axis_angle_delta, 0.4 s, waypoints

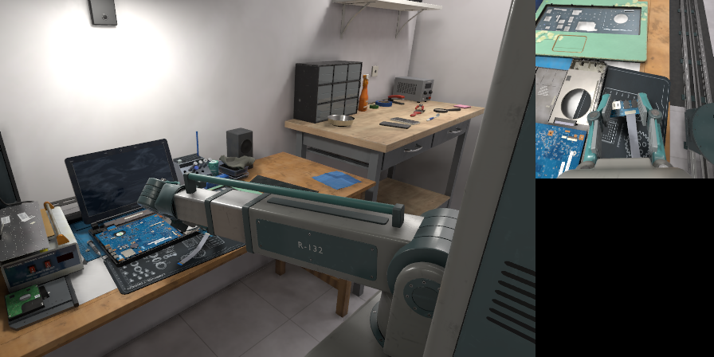R 689 -22 54, 12 -70 -71, -98 -17 0, 42. Base. Camera -76 458 576, 67 -63 -38, -68 -73 1

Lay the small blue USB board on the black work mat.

position: 0.0 -0.3 -1.1; rotation: 0.19 0.15 0.97 0.6; gripper: 3.5
